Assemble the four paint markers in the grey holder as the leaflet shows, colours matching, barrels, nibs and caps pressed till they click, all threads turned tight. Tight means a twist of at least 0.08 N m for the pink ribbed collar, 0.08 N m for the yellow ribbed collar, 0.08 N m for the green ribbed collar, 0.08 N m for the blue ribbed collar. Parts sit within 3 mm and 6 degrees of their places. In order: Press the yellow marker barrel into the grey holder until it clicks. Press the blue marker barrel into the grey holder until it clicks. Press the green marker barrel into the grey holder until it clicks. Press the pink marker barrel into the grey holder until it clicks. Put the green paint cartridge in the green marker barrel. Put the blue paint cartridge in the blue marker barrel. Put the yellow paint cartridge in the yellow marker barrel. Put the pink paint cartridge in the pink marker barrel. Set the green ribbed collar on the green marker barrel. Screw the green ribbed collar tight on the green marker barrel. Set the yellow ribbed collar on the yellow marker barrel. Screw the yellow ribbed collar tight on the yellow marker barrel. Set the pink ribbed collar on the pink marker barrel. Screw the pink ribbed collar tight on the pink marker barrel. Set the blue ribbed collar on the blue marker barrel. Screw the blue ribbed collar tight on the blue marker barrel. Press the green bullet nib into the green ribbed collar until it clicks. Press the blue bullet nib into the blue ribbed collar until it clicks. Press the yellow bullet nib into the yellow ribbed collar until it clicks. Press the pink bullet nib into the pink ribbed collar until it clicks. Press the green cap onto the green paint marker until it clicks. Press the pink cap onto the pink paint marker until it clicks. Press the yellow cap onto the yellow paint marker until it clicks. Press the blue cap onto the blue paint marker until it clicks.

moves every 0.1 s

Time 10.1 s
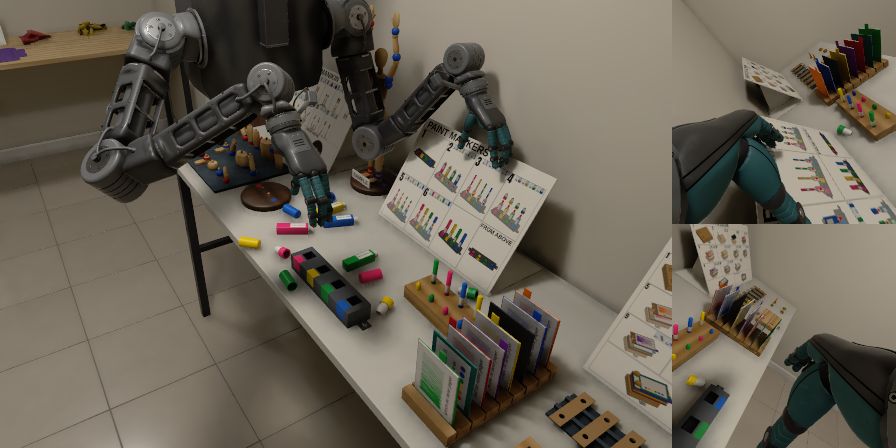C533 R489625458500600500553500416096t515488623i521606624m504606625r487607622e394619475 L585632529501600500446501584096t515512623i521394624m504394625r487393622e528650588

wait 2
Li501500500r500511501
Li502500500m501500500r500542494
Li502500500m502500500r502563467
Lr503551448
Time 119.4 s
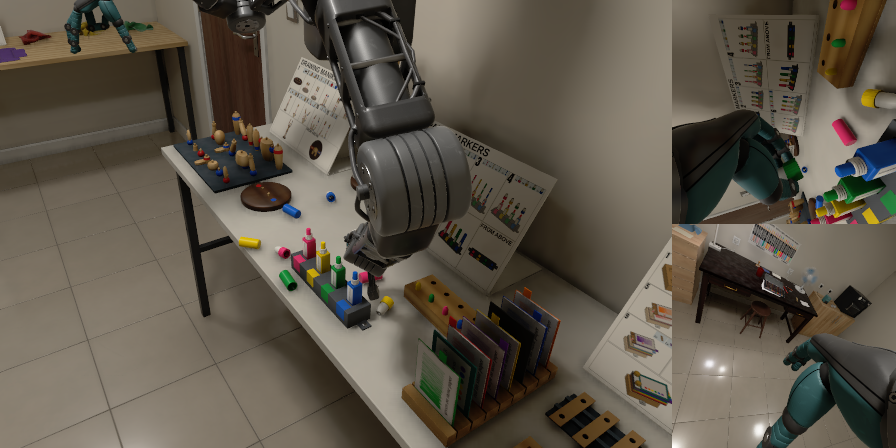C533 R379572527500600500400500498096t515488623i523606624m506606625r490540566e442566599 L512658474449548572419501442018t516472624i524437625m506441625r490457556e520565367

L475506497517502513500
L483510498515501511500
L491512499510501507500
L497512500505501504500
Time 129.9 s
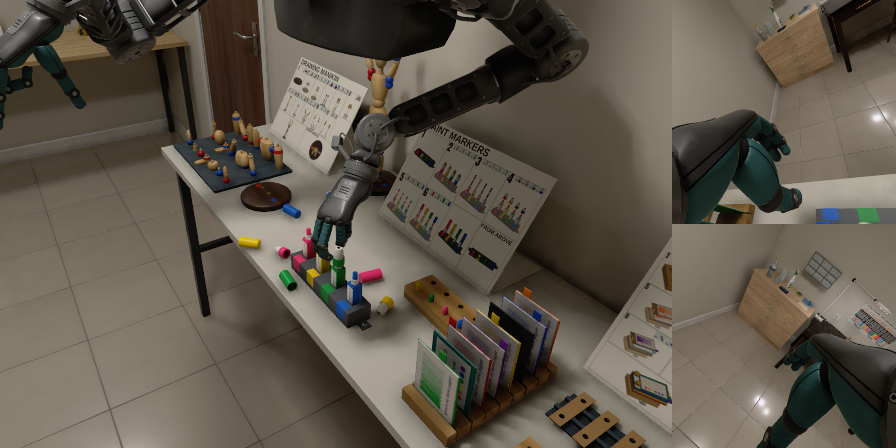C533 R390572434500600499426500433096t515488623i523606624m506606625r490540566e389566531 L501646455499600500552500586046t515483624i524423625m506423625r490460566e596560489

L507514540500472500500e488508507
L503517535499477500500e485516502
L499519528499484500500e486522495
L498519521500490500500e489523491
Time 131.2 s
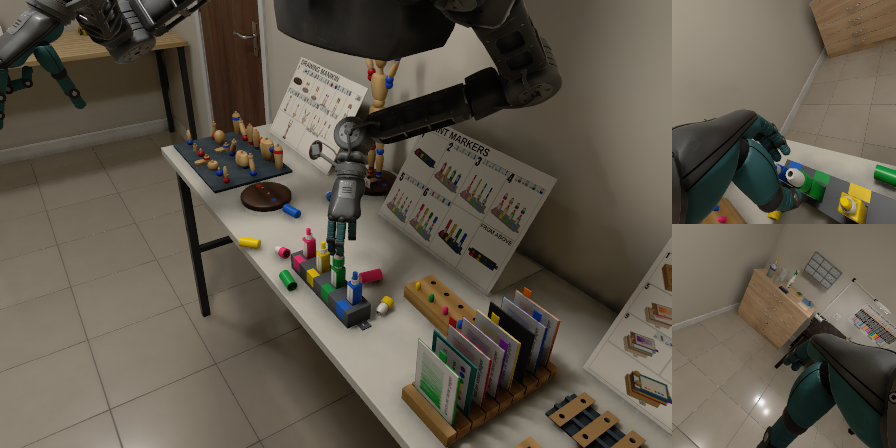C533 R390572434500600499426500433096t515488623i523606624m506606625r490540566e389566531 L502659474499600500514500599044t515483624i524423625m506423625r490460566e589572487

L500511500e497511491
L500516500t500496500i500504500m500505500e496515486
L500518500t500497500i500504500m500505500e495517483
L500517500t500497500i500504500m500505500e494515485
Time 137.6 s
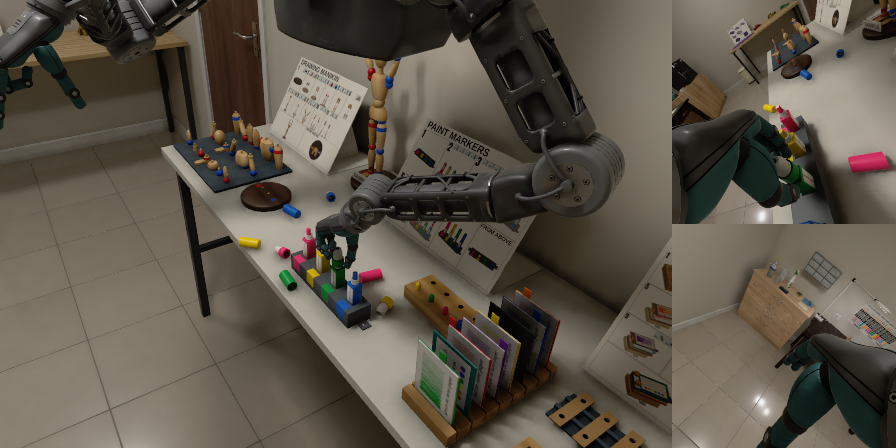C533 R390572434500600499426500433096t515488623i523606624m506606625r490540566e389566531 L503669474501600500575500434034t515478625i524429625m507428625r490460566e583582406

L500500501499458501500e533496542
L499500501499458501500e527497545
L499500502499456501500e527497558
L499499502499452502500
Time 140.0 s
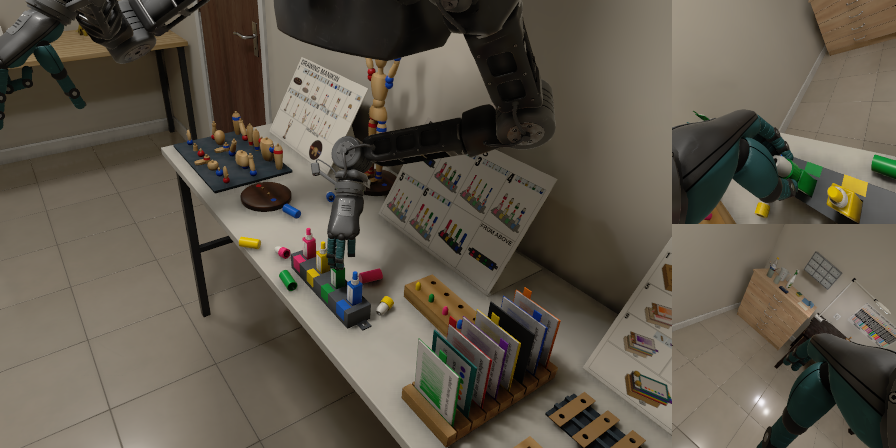C533 R389572434500600500426500433096t515488623i523606624m506606625r490540566e390566531 L502669474499600499513501599021t514471625i524435626m507435626r490460566e585586470

L500500500500501500500t500501500i500503500m500506500
L500500500500508500500t501494499i499503499m499502499
L500500501500518500500t502485497i499504498m499503498r500500498
L500501500500528500500t502479494i499507497m499505497r500500497
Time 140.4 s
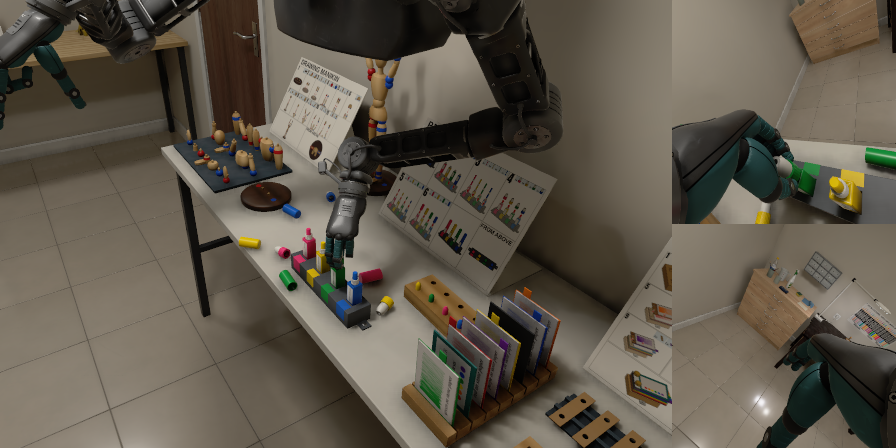C533 R389572435500600500426500433096t515488623i523606624m506606625r490540566e390566531 L502669475499600499532501595019t515470625i524436626m506437625r490460565e587586466

L500501499501537500500i499509497m500506497
L500500499501545500500i498511497m500507497r500500497e517499446
L501500499500550500500r500500497
L501501500500552500500t501483495m500508497
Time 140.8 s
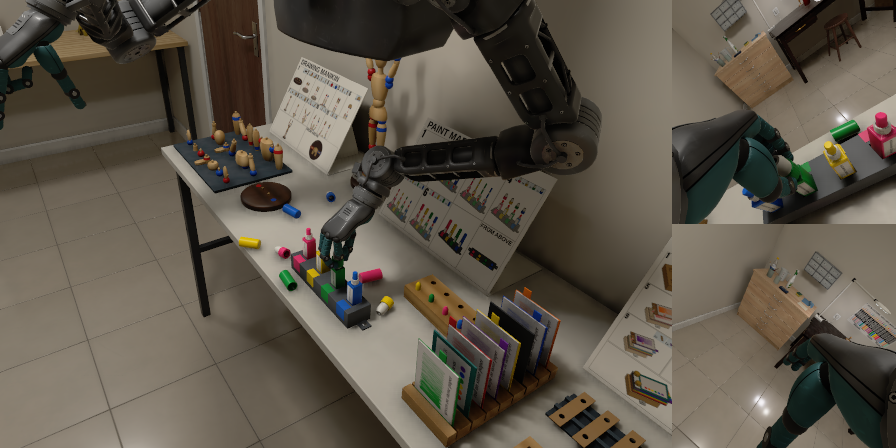C533 R389572434500600499426500433096t515488623i523606624m506606625r490540566e390566531 L502669474500600499585501552018t515469624i524436626m506437625r490460561e593585445

L500501500501553500500r500499497e498495433
L500501499501554500500
L500501499501553500500e478496432
L500501500501549500500t500483494m500507497r500499498
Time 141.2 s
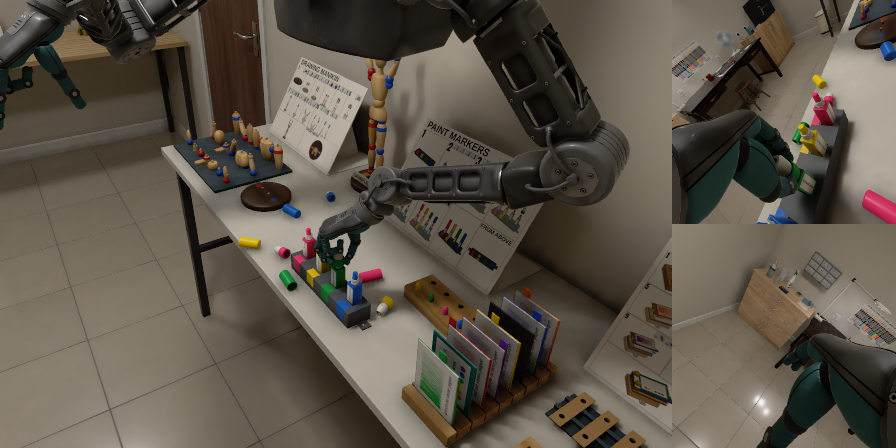C533 R390572434500600500426500433096t515488623i523606624m506606625r490540566e390566531 L502669475499600499597501475018t515469624i524436626m506437625r490459558e589583416

L500501499501545499500
L501501499501543499500e462496455
L500501499501542499500r500499498e461497464
L501501500501542499500e457498470
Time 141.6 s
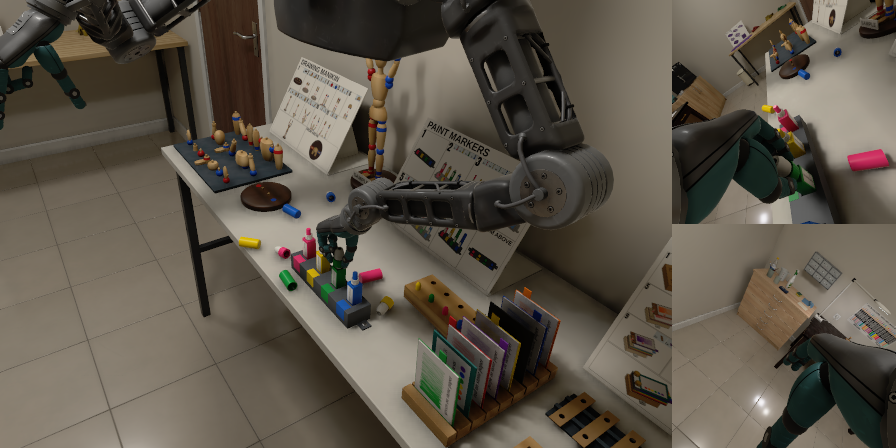C533 R390572434500600500426500433096t515488623i523606624m506606625r490540566e389566531 L503670474499600500562500422018t515469624i524436626m506437625r490457556e573582396

L500501500500543499500e452499474
L500501500500543499500
L500501500501546499500e434496479
L499501499500550498500
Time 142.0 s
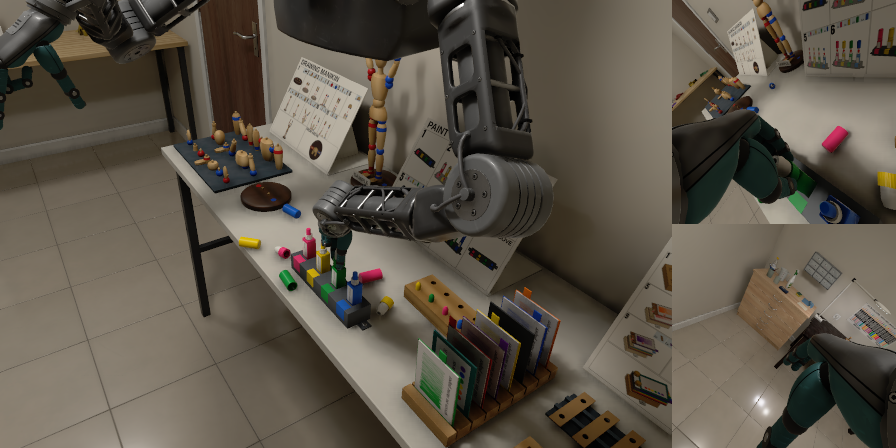C533 R389572434500600500426500433096t515488623i523606624m506606625r490540566e389566531 L503670474499600500500500400018t515469624i524436626m506437625r490457555e550580386

L500501499500553498500
L500501499500554499500
L500501500500554499500
L500501500499554499500
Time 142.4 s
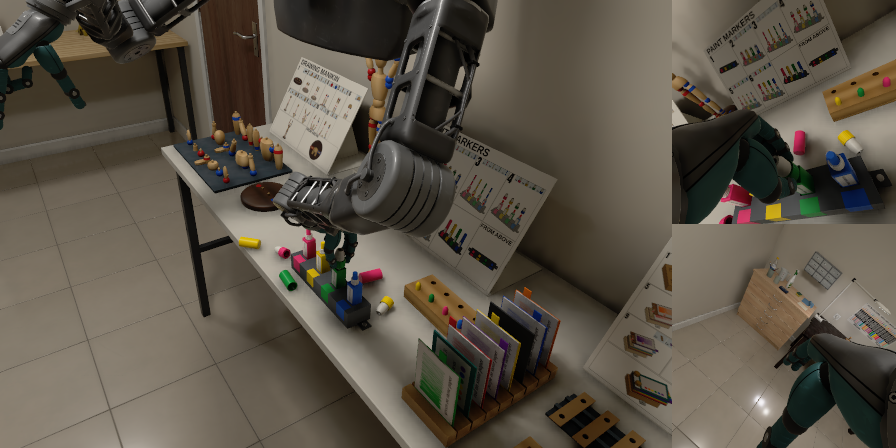C533 R389572434500600500426500433096t515488623i523606624m506606625r490540566e390566531 L503670474499600501428500431018t514470624i524436626m506437625r490457555e521579388

L499501500499554499500e450504530
L499501500499554499500e471514535
L499501500499550499500e492522536
L500501501499545499500e499520532
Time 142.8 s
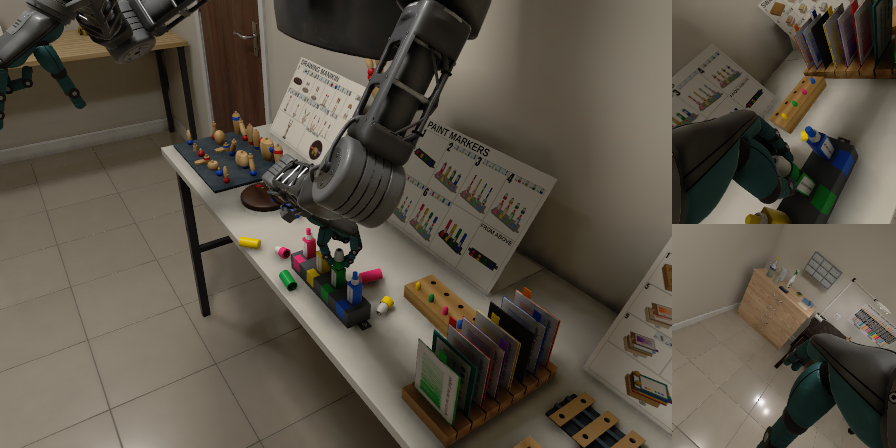C533 R389572435500600500426500433096t515488623i523606624m506606625r490540566e389566531 L503670474500600501400500501018t514470624i524437626m506437625r490457555e508585402

L500500500499537500500e500515526
L500500500499527500500
L500500500499517500500
L499500500
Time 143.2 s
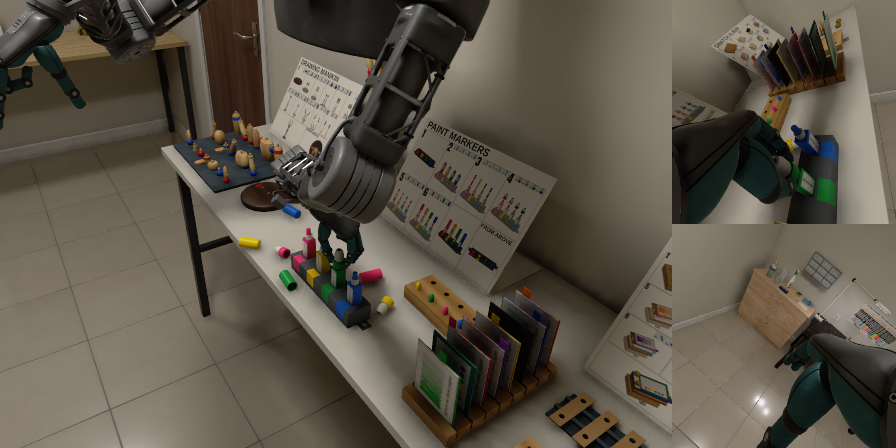C533 R389572435500600500426500433096t515488623i523606624m506606625r490540566e389566531 L503670474500600500407500536018t514470624i524436626m506437625r490457555e506588410

hold
L500500500500500500500
hold
L500500500500502500500t500491498i499505499m500503499
L499500501500504500500t499500500i500501500m500501500
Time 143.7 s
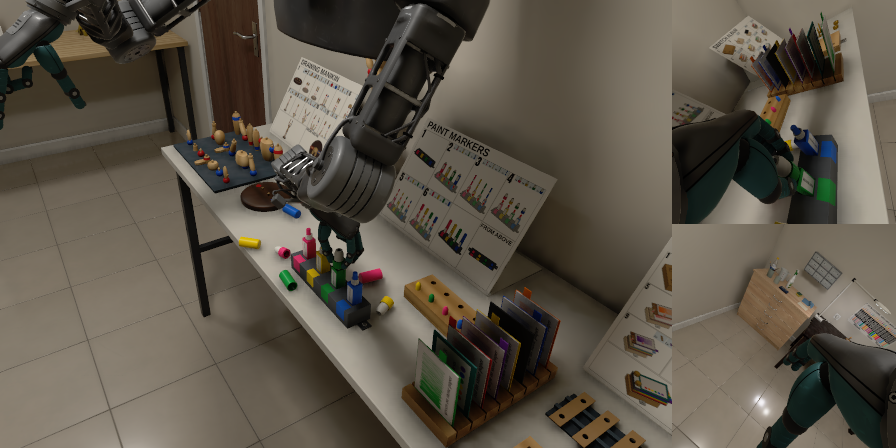C533 R389572434500600499426500433096t515488623i523606624m506606625r490540566e389566531 L503670474500600500407500538018t514470624i524436626m506437625r490457555e506588410

L499499501500500500500t500502500i500498500m500498500
L499499500500490501500t500504500i500496500m500496500
L500499499500478500500t500507500i500492500m500493500r500501503
L500499500500467500500t501506500m500493500r500502506
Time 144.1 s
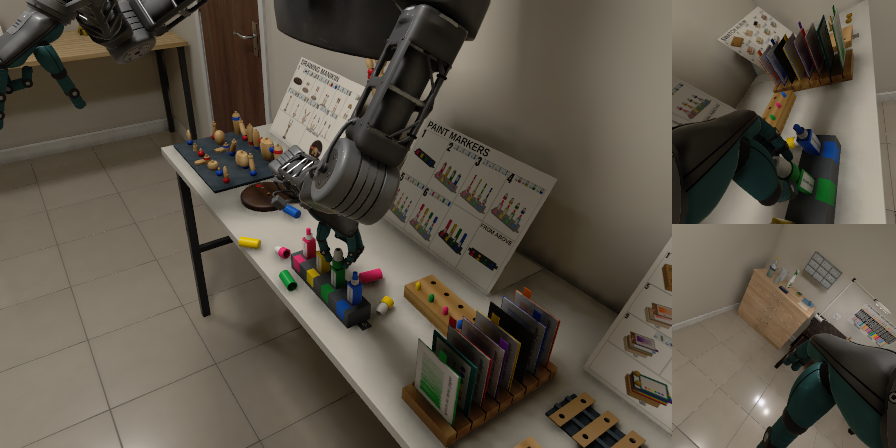C533 R389572434500600499426500433096t515488623i523606624m506606625r490540566e389566531 L502670474500600500403500524027t514474624i524432626m506433625r490457556e508588408

L501499500500458500500t501503500i500497499m500496500r500502508
L501499500501451500500r500502506
L501499499500446501500r500501504
L500499499500445501500r500500503
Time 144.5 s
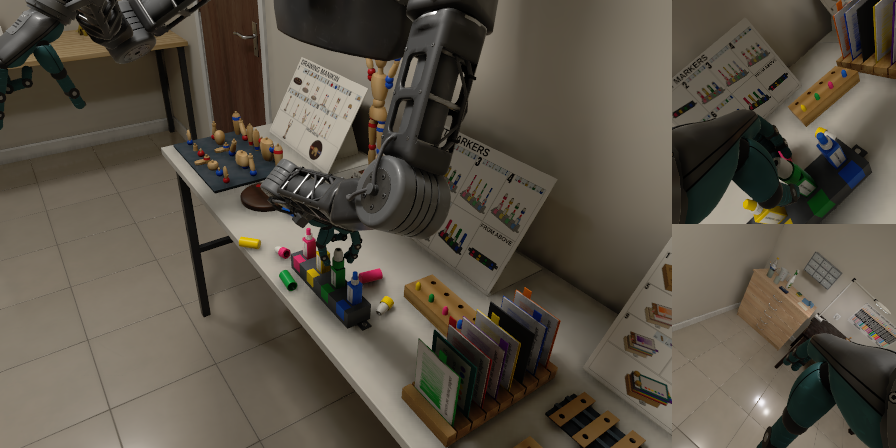C533 R389572434500600499426500433096t515488623i523606624m506606625r490540566e389566531 L502669474500600500411500453034t515478624i524429625m506428625r490460564e526589399

L500500500501445501500
L501500500500445501500
L501500500500444500500
L501500500501444501500
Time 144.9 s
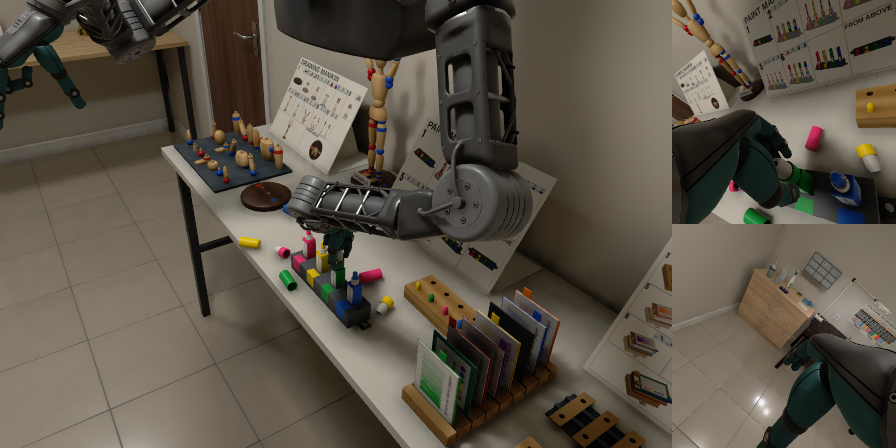C533 R390572434500600499426500433096t515488623i523606624m506606625r490540566e389566531 L502669474500600499476499403034t515478624i524429625m506428625r490460566e551587394

L501500500500446501500
L501500501500449501500
L500500502500452501500e557494532
L501499502500456501500
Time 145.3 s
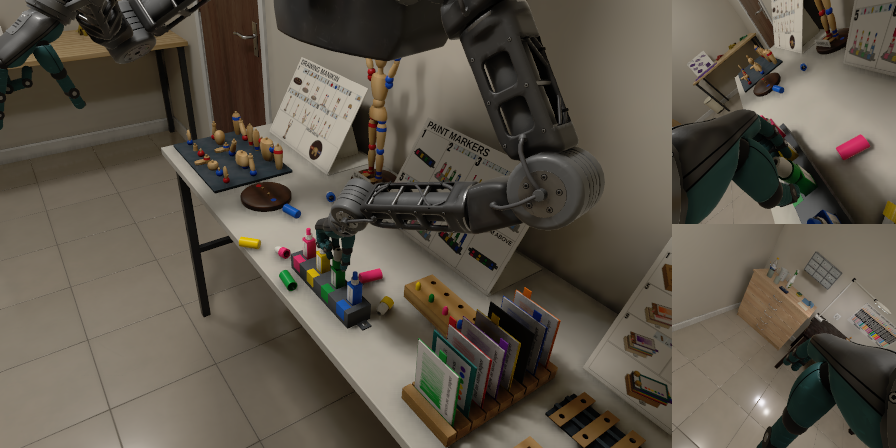C533 R389572434500600499426500433096t515488623i523606624m506606625r490540566e389566531 L502669474501600500551500414034t515478624i524429625m506428625r490460566e576584402

L502500502499458501500e544495540
L500500501499458502500e535495540
L499500501499458502500e530496545
L499499502499458501500e527496554
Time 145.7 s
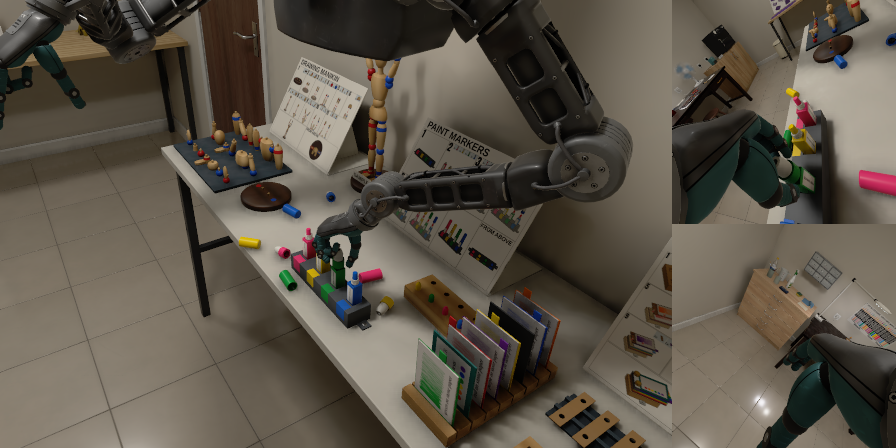C533 R389572434500600499426500433096t515488623i523606624m506606625r490540566e390566531 L502669474500600501592500461034t515478624i524429625m506428625r490460566e592581419

L498499502499455501500
L499499501499452501500e522488590
L502500502499450500500
L500500500498447500500e494483594
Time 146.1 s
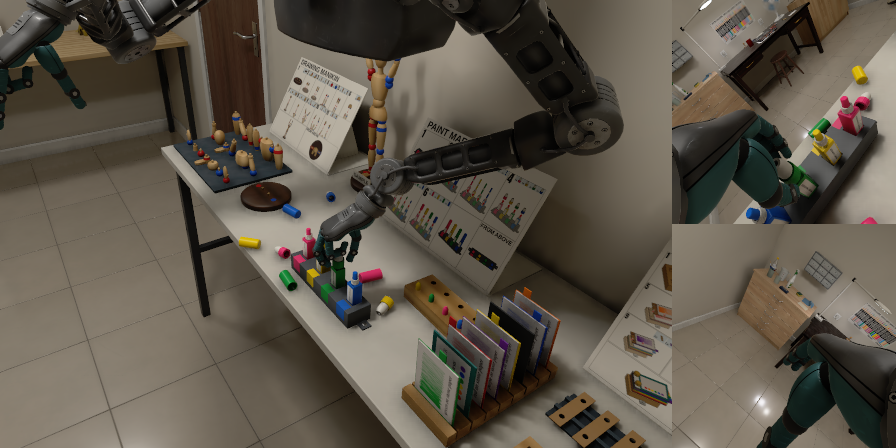C533 R390572434500600499426500433096t515488623i523606624m506606625r490540566e389566531 L502669474499600501595500530034t515478624i524429625m506428625r490460566e601577454

L500501501499444499500e481491574
L499500501499444500500e473509538
L498499500498448500500e471522512
L498498500498454500500e470524502
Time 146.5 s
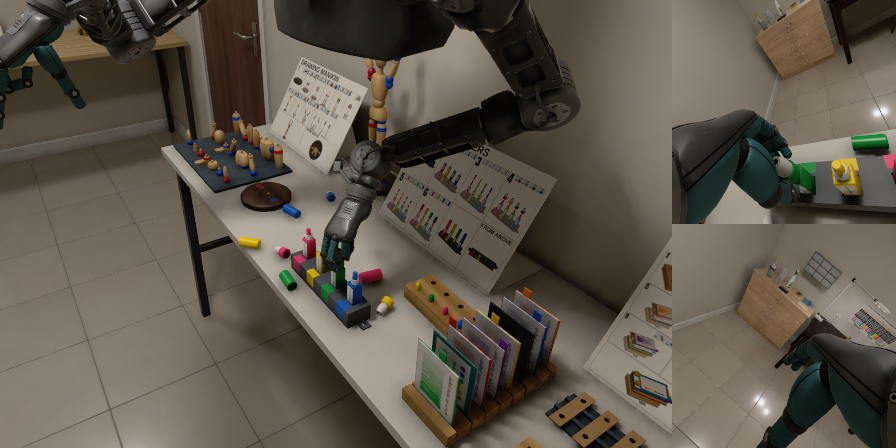C533 R389572434500600499426500433096t515488623i523606624m506606625r490540566e389566531 L502669474499600500543500590034t515478624i524429625m506428625r490460566e592579473

L499499501499464500500e473521499
L499499501499473499500e479517497
L499499501500484499500e486511498
L498499501500494499500
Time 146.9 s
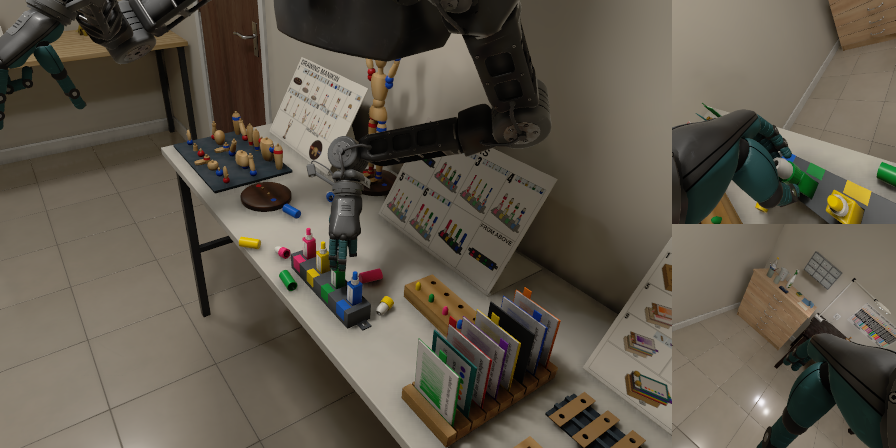C533 R389572434500600500426500433096t515488623i523606624m506606625r490540566e389566531 L502669474499600499503501600034t515478624i524429625m506428625r490460566e583586472

L500500500
L500500500500500500500
hold
Lt500499500m500501500
L500501500500504500500t500495500i500504500m500505500
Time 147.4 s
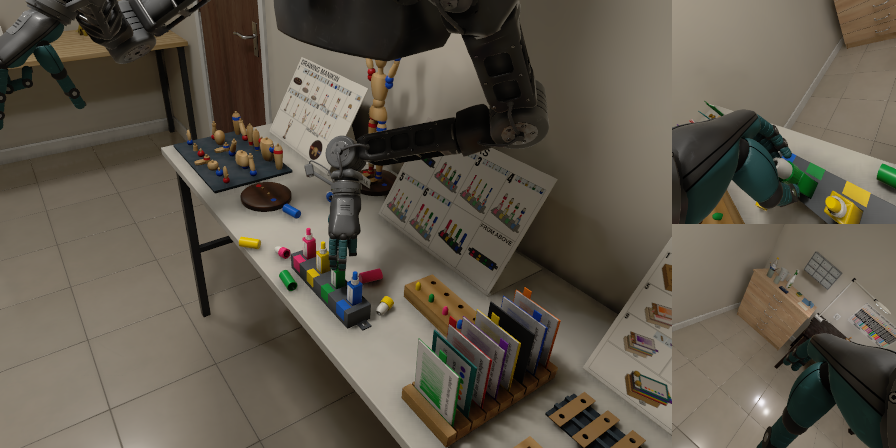C533 R389572434500600499426500433096t515488623i523606624m506606625r490540566e389566531 L502669474499600499501501600034t515477624i524429625m506429625r490460566e582586472

L500502501500511500500
L501502501500511500500t500496500m500505500
Lt500496500i500504500m500505500
Lt500496500m500505500
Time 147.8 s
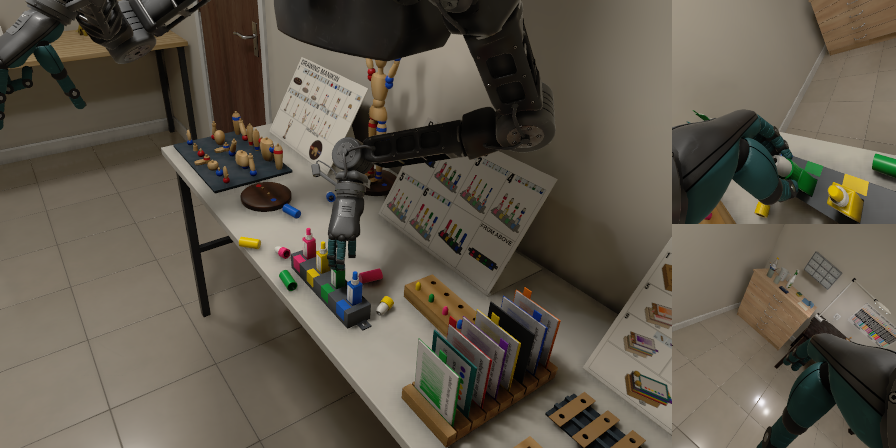C533 R390572434500600499426500433096t515488623i523606624m506606625r490540566e389566531 L502670474499600499514501599023t515472624i524433625m506435625r490460566e584586469

L499500500t500496500i500504500m500505500
L499500500501505500500t500501500i500504500m501500500
L500500500501514500500t500496499i500501500m500502499
L500501500500524500500t501488497i499503499m500505498r500500497
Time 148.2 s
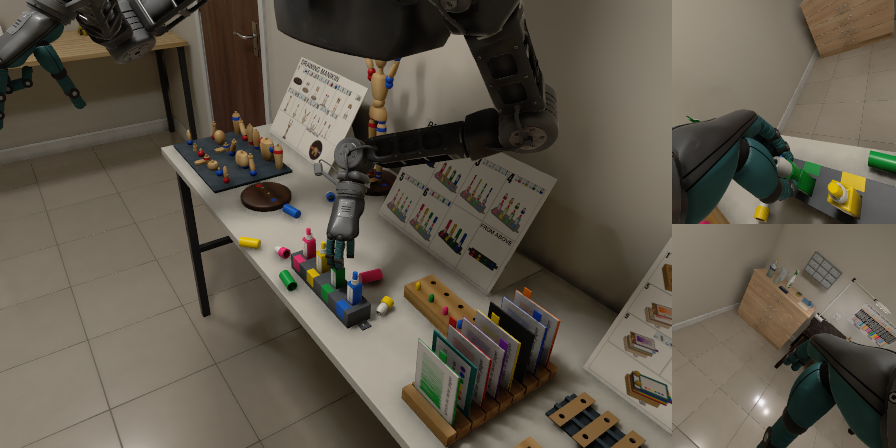C533 R389572434500600499426500433096t515488623i523606624m506606625r490540566e389566531 L502670474499600500523500597021t515472625i524436625m506436626r490460566e586586466

L500501500500533500500t502482495i499506498m499508497e515501461
L500501500500542500500t501488497i499504499m500506498r500500497
L500501499500549500500i499505498m500506497r500500497
L501501499501552500500t500487496i499506498m500507497
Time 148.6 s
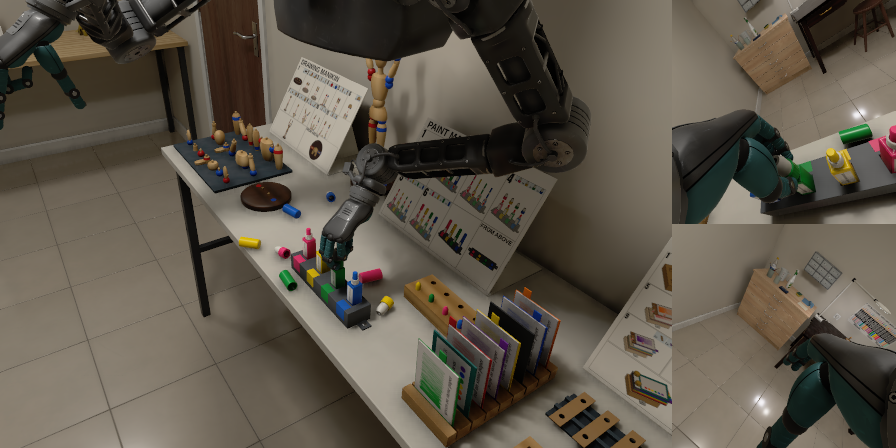C533 R390572434500600499426500433096t515488623i523606624m506606625r490540566e389566531 L502670475500600500575500566018t516470624i524435625m506437625r490459562e592586446

L501501500501553500500t501485495m500508497r500500497e501494433
L500501500501553500500t501484495i499507498r500499497
L500501499501553500500
L500501500501550500500t500485495r500499497e473495436
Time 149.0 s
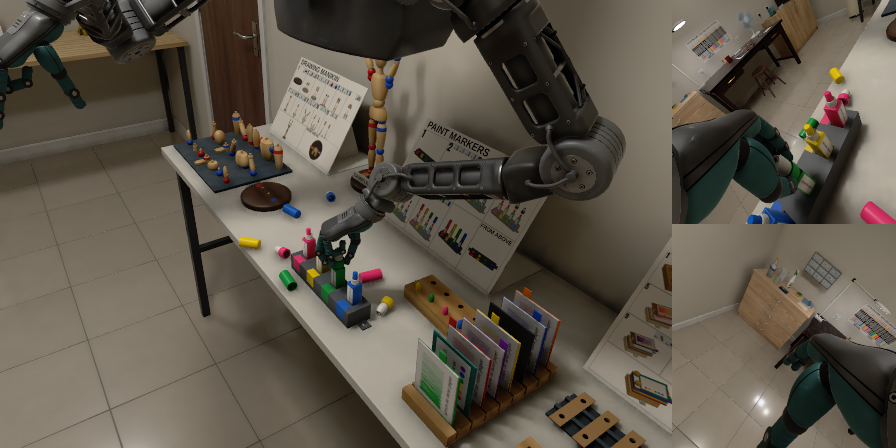C533 R390572434500600499426500433096t515488623i523606624m506606625r490540566e390566531 L502670475500600499600500492018t516469624i524435625m506437625r490459559e589583418

L500501500501546500500
L500501499501544499500e462496452
L500501500501543499500r500499499e461496461
L500501500501542499500e457497466
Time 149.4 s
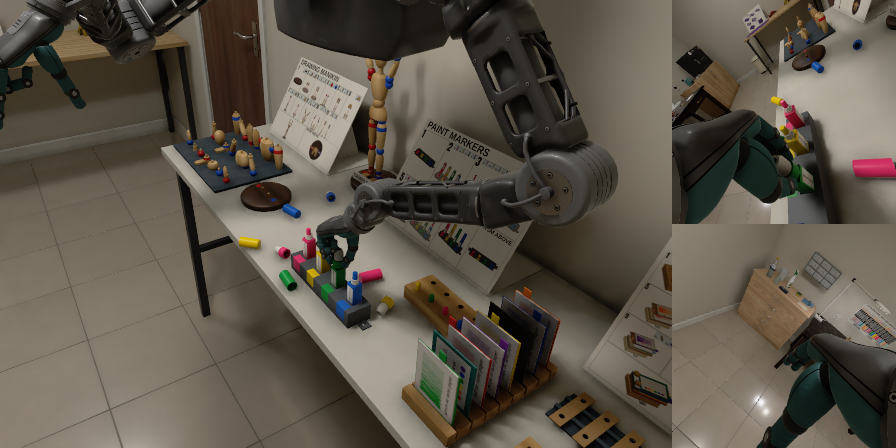C533 R389572434500600500426500433096t515488623i523606624m506606625r490540566e389566531 L503670474499600499573500431018t515469624i524436625m506437625r490458556e574582397

L500501500501543499500e453498471
L500501500501543499500
L500501500501544499500e434494476
L500501500500548499500
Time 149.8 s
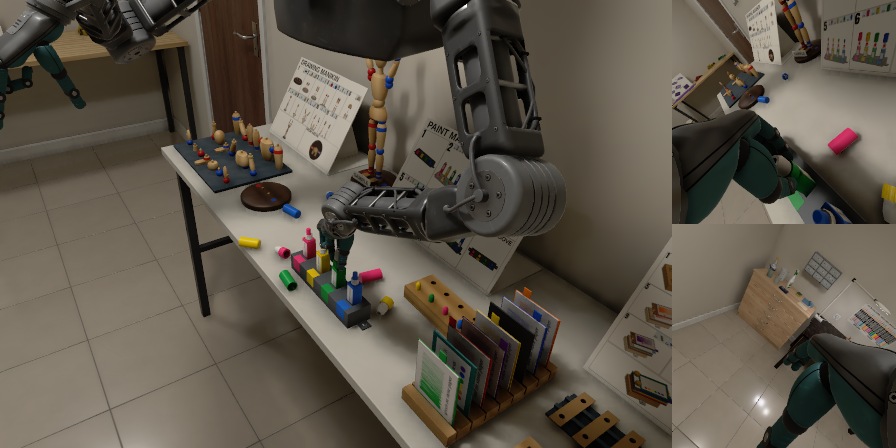C533 R389572434500600500426500433096t515488623i523606624m506606625r490540566e389566531 L503670474499600500517500401018t515469624i524436625m506437625r490457556e550580386

L500501500500552499500
L500501500500553498500
L500501500500554498500
L500501500500554499500
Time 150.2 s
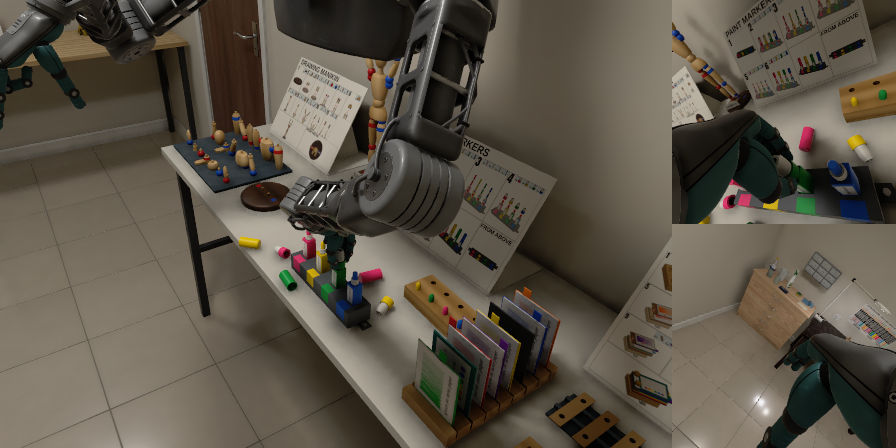C533 R389572434500600500426500433096t515488623i523606624m506606625r490540566e389566531 L503671474499600501442500419018t515469624i524436625m506437625r490457556e520578387

L500501500499554499500e451504530
L500501500499554499500e471514535
L500501500499552499500e491522536
L500501500500547499500e502524533
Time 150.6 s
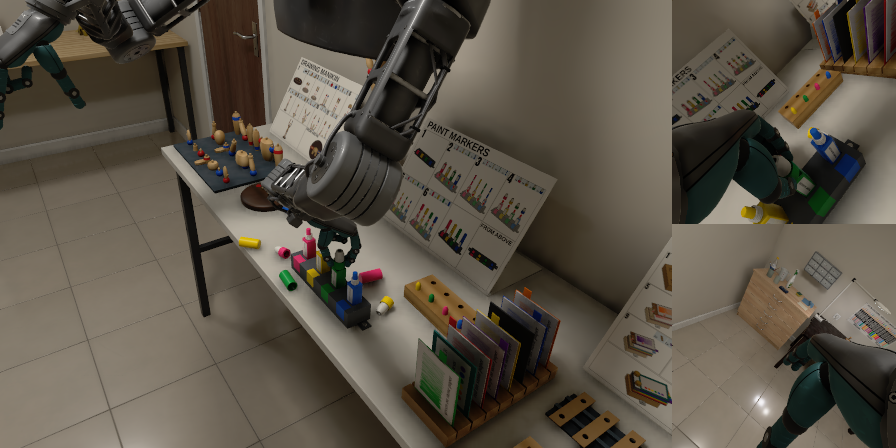C533 R389572435500600500426500433096t515488623i523606624m506606625r490540566e389566531 L503671474500600501401500486018t515469624i524436625m506437625r490457556e507583401

L500501500499540500500e500517528
L500500500499531500500e497510520
L500501500499521500500e501507514
L500501500499511500500t501490497i499504499m500506497
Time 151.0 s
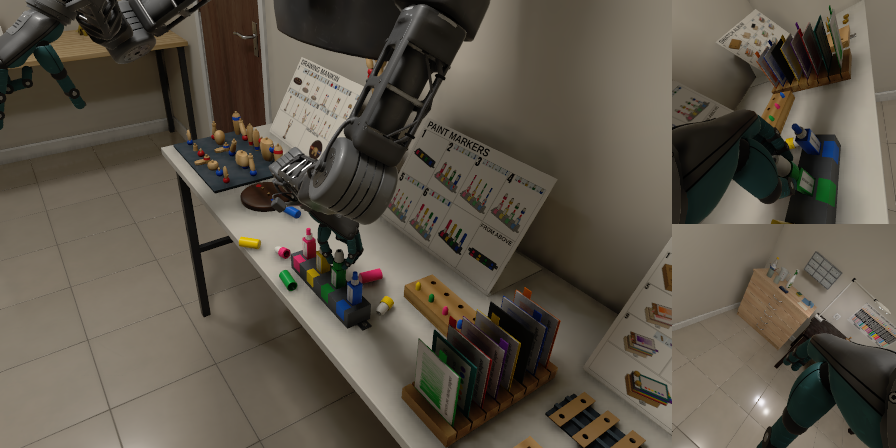C533 R389572435500600500426500433096t515488623i523606624m506606625r490540566e389566531 L503671474501600501406500534018t515469624i524436625m506437625r490457556e507588410

Lt501489497
Lt502487496i499505499m500507497
Lt502485495i499506498m500508497
L500500500500500501500t501489497i500504499m500506498
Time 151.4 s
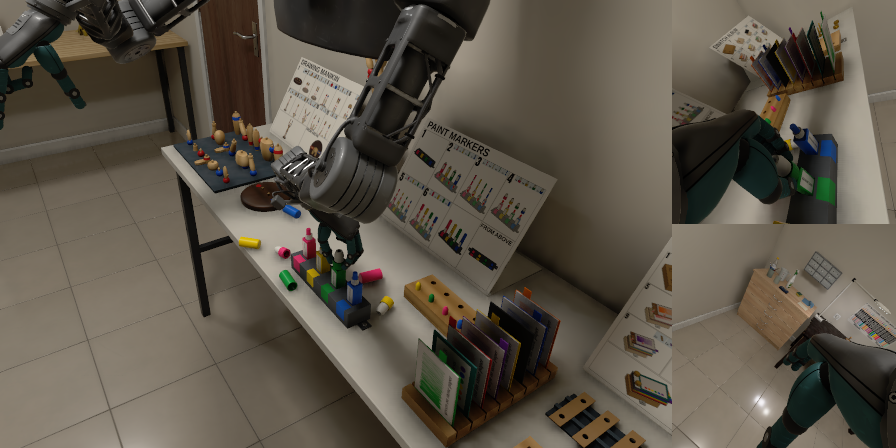C533 R389572435500600500426500433096t515488623i523606624m506606625r490540566e390566531 L503671474500600500407500537018t515469624i523436625m506437625r490457556e507588411

L500499500500503501500t500497500i500501500m500502500
Lt500502500i500499500m500499500
L499499500500494500500t500503500i500497500m500497500
L499499500501483500500t500506500i500495500m500494500
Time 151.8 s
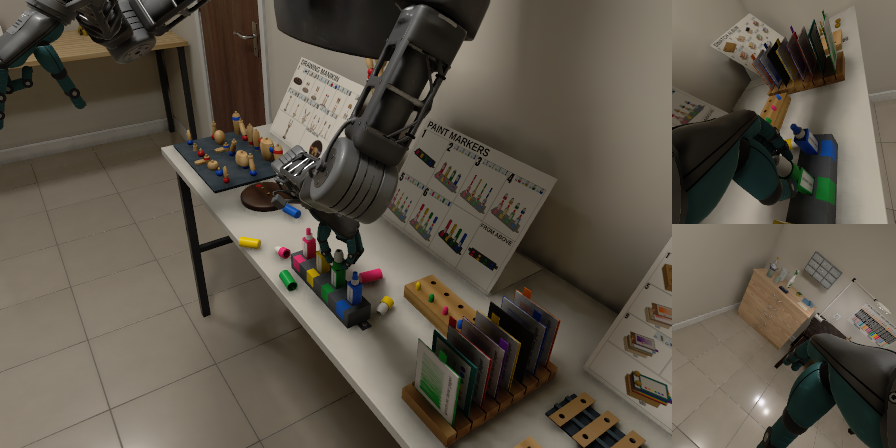C533 R389572435500600500426500433096t515488623i523606624m506606625r490540566e390566531 L502671474500600500405500532023t515472624i524433625m506434625r490457556e507588410

L500499500501472500500t500506500i500493500m500493499r500502505
L500499500500462500500i500497500m500495500r500501505
L501499500500453500500i500499500r500501505
L501498500500448500500r500501505
